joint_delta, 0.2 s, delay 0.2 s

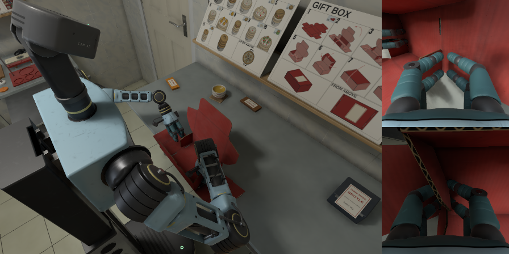R joints 31 34 -69 108 40 -88 -22, 346 -98 817, 0 0 -100, 4 100 0, 0, tips 18 -6 130, 19 9 130, -19 6 130, -19 -8 130. L joints 8 48 -34 100 85 -64 -75, 378 149 840, -3 -66 -75, 3 75 -66, 5, tips 19 11 131, 19 -11 131, -19 -10 131, -19 10 131. Torso joints 781. Base. Camera 44 -478 1703, 36 56 -75, 80 -60 -6

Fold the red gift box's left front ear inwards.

R496498495487495510496501t500507497i500487495m500489495r500512495 L274673600626601610422499t500500501i500500499m500500500r500501500 T499 B500500500
